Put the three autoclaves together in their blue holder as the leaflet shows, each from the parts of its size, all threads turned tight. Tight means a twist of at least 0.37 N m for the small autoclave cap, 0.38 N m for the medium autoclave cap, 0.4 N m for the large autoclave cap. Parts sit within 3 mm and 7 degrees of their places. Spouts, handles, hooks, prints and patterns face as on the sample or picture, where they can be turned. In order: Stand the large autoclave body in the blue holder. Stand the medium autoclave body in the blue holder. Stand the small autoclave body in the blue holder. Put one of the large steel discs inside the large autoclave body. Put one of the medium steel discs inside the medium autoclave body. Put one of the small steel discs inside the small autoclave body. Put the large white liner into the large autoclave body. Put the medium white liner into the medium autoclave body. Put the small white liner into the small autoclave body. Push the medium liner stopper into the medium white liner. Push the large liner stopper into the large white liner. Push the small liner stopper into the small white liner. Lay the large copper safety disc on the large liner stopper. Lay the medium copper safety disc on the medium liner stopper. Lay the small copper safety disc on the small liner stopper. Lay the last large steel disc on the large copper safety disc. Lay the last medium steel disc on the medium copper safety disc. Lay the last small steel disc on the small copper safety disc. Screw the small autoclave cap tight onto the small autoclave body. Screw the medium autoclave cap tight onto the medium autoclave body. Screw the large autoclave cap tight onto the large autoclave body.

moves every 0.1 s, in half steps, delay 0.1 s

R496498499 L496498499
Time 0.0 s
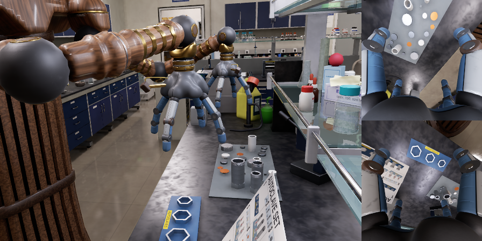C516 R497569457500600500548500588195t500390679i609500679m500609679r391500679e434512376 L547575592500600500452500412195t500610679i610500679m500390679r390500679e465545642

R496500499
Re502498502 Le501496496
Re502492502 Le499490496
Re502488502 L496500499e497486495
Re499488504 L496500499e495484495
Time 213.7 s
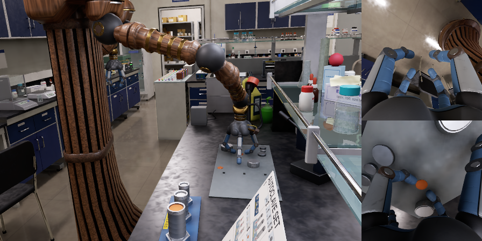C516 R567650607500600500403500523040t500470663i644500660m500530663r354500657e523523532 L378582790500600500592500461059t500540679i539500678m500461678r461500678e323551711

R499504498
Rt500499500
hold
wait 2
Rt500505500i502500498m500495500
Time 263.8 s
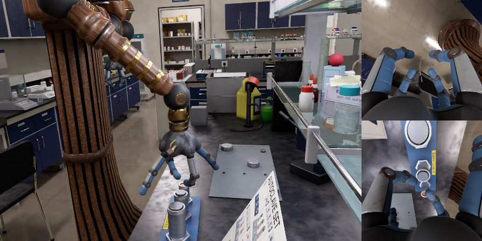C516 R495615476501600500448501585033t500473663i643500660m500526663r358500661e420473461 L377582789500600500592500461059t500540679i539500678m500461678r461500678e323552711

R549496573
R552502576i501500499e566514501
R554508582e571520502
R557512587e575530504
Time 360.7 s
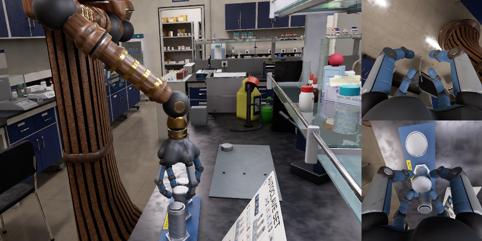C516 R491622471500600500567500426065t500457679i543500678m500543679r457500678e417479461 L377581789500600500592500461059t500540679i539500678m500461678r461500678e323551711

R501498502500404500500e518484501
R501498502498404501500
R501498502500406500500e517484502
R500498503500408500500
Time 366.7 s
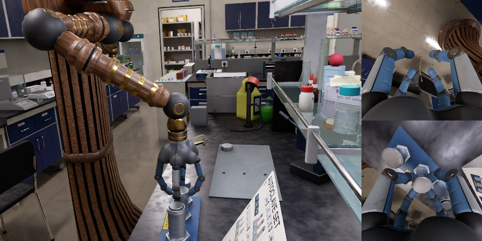C516 R491623471500600500470500405047t500466678i534500677m500533678r468501677e406493461 L377581789500600500592500461059t500540679i539500678m500461678r461500678e323551711

R502502503500558500500
R504502502500554500500e491518502
R504502502500554500500
R502502503500556500500e491514502
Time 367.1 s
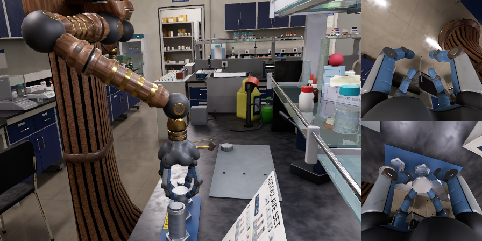C516 R491623471500600500432500427047t500467678i534500677m500533678r468501677e405496461 L377582789500600500592500461059t500540679i539500678m500461678r461500678e323551711

R502502503500556500500e496506501
R504502502500554500500e500502500
R504502502500542500500e497500500
R503502500500520500500
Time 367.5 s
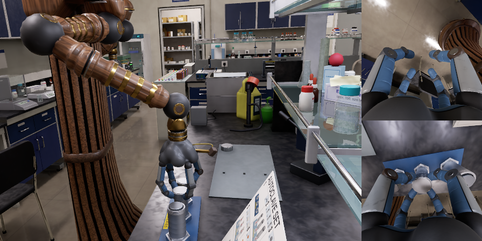C516 R491623471500600500409500459047t500467678i535499677m500533678r468501677e404496462 L377582789500600500592500461059t500540679i539500678m500461678r461500678e323551711

hold
hold
R503500500500496500500t500514494i479499491m500478490r520499491
R503498500500494500500t500499500i499500500m500499500r501500500
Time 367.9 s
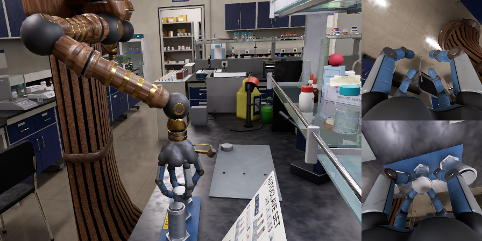C516 R491623471500600500409500459047t500466678i535499678m500533678r468501677e404496462 L377582789500600500592500461059t500540679i539500678m500461678r461500678e323551711

R504496502499494498500i501500500m501501500r499500500
R504496502499490498500t500499500i501500500m501501500
R501494502500480500500t500499499i501499499m501501499r499500499
R501494502500466500500t500498499i502499499m501501499r499500499e509484498
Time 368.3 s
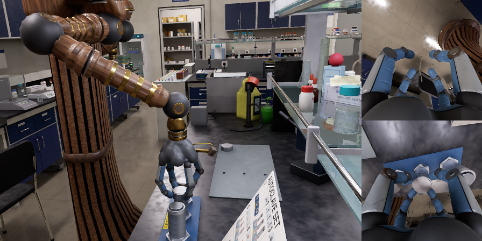C516 R491622471500600500413500451053t500464678i537500678m500536678r465501678e404496461 L377581789500600500592500461059t500540679i539500678m500461678r461500678e323551711

R501496502500438500500t500494500i506499500m501507500r493500500
R501498502500414500500t500494501i506500501r492500501e519474496
R501500502500406500500m500505501
R501498502500404500500t500498501i502501501e523472498
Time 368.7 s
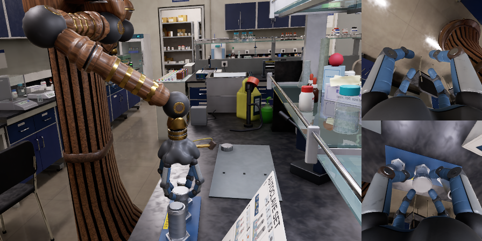C516 R491622471500600500455500411065t500458678i543499678m500543679r458501678e408490461 L377581789500600500592500461059t500540679i539500678m500461678r461500678e323551711

R500498503500404500500
R501498502500404500500e542454499
R500500503500404500500t500499500e563432501
R502496503500404500500e547446503
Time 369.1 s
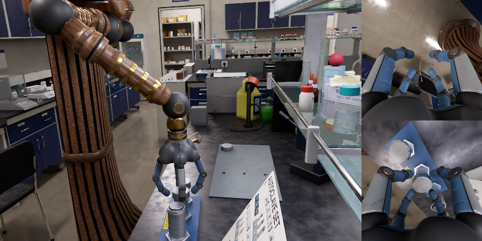C516 R491622471500600500528500404066t500457679i544500679m500543679r457501678e417480461 L377581789500600500592500461059t500540679i539500678m500461678r461500678e323551711

R501496502498406501500
R500500503500408500500e521484502
R498498501500426500500r499499500
R500498500500464500500
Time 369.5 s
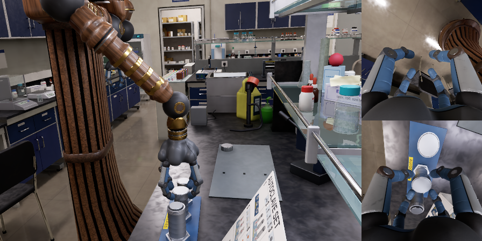C516 R491622471500600500581500442067t500456679i544500679m500543679r457500678e421475461 L377581789500600500592500461059t500540679i539500678m500461678r461500678e323551711

hold
hold
Rt500502500i497500500m500498500r501500500
R501498504500504500500t500505500i495500500m500495500r504500500
R500498503500506500500i495500500
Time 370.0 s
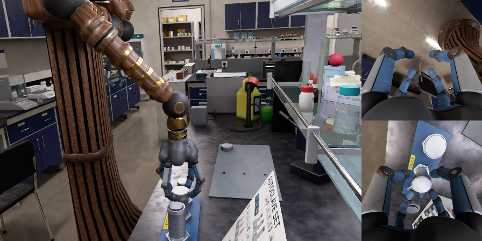C516 R491622471500600500583500444065t500457679i542500679m500542679r456500678e421475461 L377581789500600500592500461059t500540679i539500678m500461678r461500678e323551711

R501498502498508501500t500505500i495500500m500495500r504500500
R501498502498520501500t500505500i495500500m500495500r504500500
R501500502500534500500t500505500i495500500m500495500r504500500
R500502503500544500500t500505500i494500500m500495500r504500500
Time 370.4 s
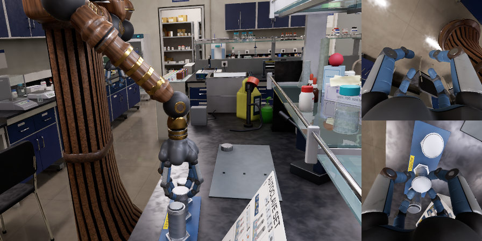C516 R491622471500600500576500434052t500464679i536500679m500536679r462500678e420476461 L378581789500600500592500461059t500540679i539500678m500461678r461500678e323551711

R500502503500550500500t500499500i498500500m499500500r504500501e494508499
R501502502500552500500t500506498i492501497m498491497r507500498
R500504500500552500500t500517492i477502488m496475488r523498489
R500504503500552500500t500527486i463503478m496461478r536497479e492512499
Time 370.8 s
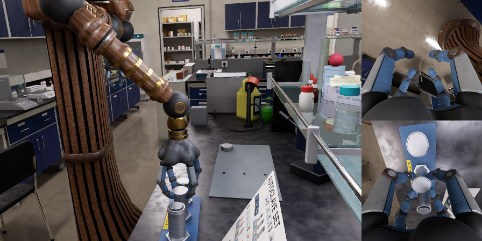C516 R491622471500600500546500411049t500466679i533498679m503535679r464502679e419478461 L377582789500600500592500461059t500540679i539500678m500461678r461500678e323551711

R500502503500552500500t500529483i460503474m496458473r540496475
R500502503500552500500i460504475m495459474r539495476
R500504503500552500500r538494477e494510499
R500504503500540500500t500528485i460506476m492459475r537492478
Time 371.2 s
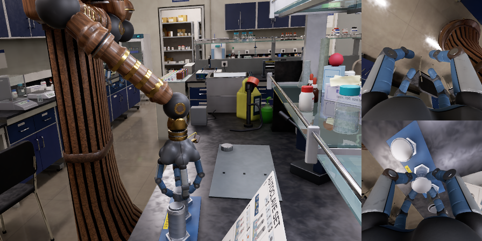C516 R491623471500600500509500400046t500467678i532497678m505533678r466504677e417480461 L377581789500600500592500461059t500540679i539500678m500461678r461500678e323551711

R501502502500526500500m491459475r537491478
R501500502500498500500i460508475m490459475r537490478
hold
hold
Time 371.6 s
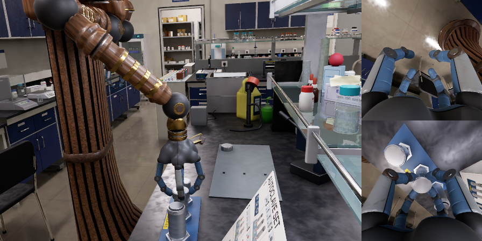C516 R491623471501600500500500400046t500467678i532498678m504533678r466503677e416480461 L377581789500600500592500461059t500540679i539500678m500461678r461500678e323551711

Ri460508475m491459474r538491477
hold
hold
R500502503500510500500m491459475r538490477
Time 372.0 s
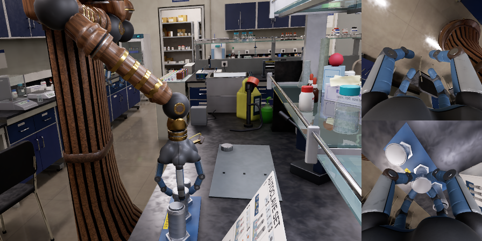C516 R491623471500600500501500400046t500467678i532498678m503533678r466503677e416480461 L377581789500600500592500461059t500540679i539500678m500461678r461500678e323551711

R500504503500520500500
R500504503500524500500i461509476m490459475r538489477
R501504502500526500500
R501504502500524500500i460511475m488459475r537487477e500504500
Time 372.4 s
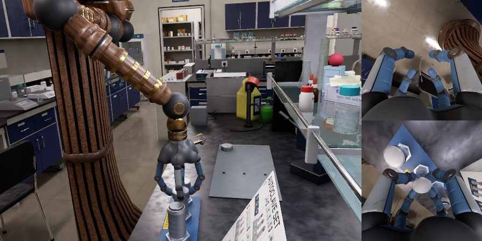C516 R491623471501600500487500401046t500467678i532498678m504533678r466503677e415482461 L377582789500600500592500461059t500540679i539500678m500461678r461500678e323551711

R501504502500520500500
hold
R501504502501510502500i461512475m487459474r538486476
hold
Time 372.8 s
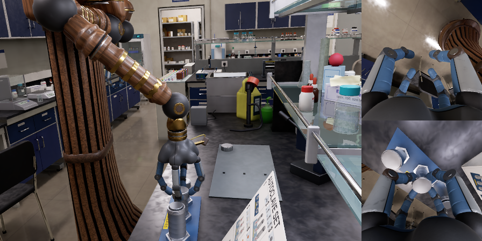C516 R491623471501600500481500402046t500467678i532498678m504533678r466503677e416482461 L377582789500600500592500461059t500540679i539500678m500461678r461500678e323552711

hold
R500504503i461513475r538485476
hold
hold
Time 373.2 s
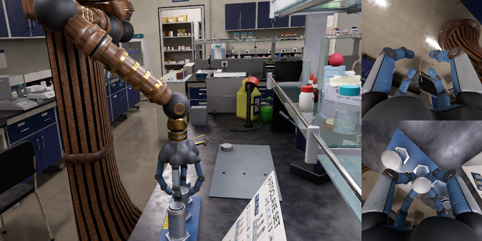C516 R491623471500600500481500402046t500467678i532498678m504533678r466503677e416482461 L377582789500600500592500461059t500540679i539500678m500461678r461500678e323552711

R501500502500500500500
Rt501528485i461513476m487459475r538484476
hold
hold
